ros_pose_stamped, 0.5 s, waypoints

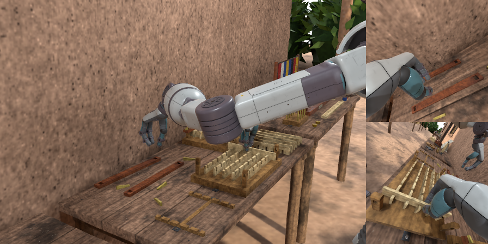R 600 -199 80, -1 5 -100, 12 99 5, 0, tips 21 47 153, 24 70 154, 9 55 79. L 849 196 173, 1 0 -100, -100 -2 -1, 22, tips 21 -37 153, 30 -79 155, 6 -79 154. Base. Camera -139 1441 754, 54 -79 -30, -83 -56 0
right_pose: {position: {x: 0.6001, y: -0.1994, z: 0.0796}, orientation: {x: -0.060, y: -0.998, z: -0.026, w: 0.007}}
right_gripper: {position: 0.0000}
right_thumb: {thumb_x: 0.0213, thumb_y: 0.0474, thumb_z: 0.1526}
right_index: {index_x: 0.0244, index_y: 0.0700, index_z: 0.1545}
right_middle: {middle_x: 0.0087, middle_y: 0.0552, middle_z: 0.0788}
left_pose: {position: {x: 0.8492, y: 0.1958, z: 0.1728}, orientation: {x: -0.713, y: 0.702, z: -0.001, w: 0.004}}
left_gripper: {position: 0.0223}
left_thumb: {thumb_x: 0.0214, thumb_y: -0.0366, thumb_z: 0.1529}
left_index: {index_x: 0.0298, index_y: -0.0794, index_z: 0.1549}
left_middle: {middle_x: 0.0058, middle_y: -0.0790, middle_z: 0.1544}
base: {forward: 0.0000, left: 0.0000, turn_left: 0.000}

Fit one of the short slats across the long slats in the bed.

right_pose: {position: {x: 0.5999, y: -0.1996, z: 0.0642}, orientation: {x: -0.061, y: -0.998, z: -0.026, w: 0.006}}
right_gripper: {position: 0.0001}
right_thumb: {thumb_x: 0.0227, thumb_y: 0.0618, thumb_z: 0.1478}
right_index: {index_x: 0.0265, index_y: 0.0560, index_z: 0.1495}
right_middle: {middle_x: 0.0087, middle_y: 0.0552, middle_z: 0.0787}
left_pose: {position: {x: 0.8492, y: 0.1959, z: 0.1729}, orientation: {x: -0.713, y: 0.702, z: -0.001, w: 0.004}}
left_gripper: {position: 0.0226}
left_thumb: {thumb_x: 0.0215, thumb_y: -0.0367, thumb_z: 0.1530}
left_index: {index_x: 0.0298, index_y: -0.0795, index_z: 0.1549}
left_middle: {middle_x: 0.0058, middle_y: -0.0787, middle_z: 0.1545}
base: {forward: 0.0001, left: -0.0001, turn_left: 0.000}
